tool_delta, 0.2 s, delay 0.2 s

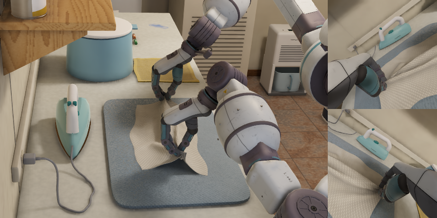R 53 783 1616, 0 100 0, -100 0 -8, 0, tips 24 53 151, 30 74 152, 5 61 154. L 82 782 1277, 0 100 0, 100 0 8, 0, tips 22 -45 151, 30 -64 153, 6 -58 153. Camera 851, 3 46 89, 100 -6 0

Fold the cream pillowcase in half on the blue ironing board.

R498482423501500494501t499506498i500500500m501495497 L503533424499500494500t500493498i500504498m500502499
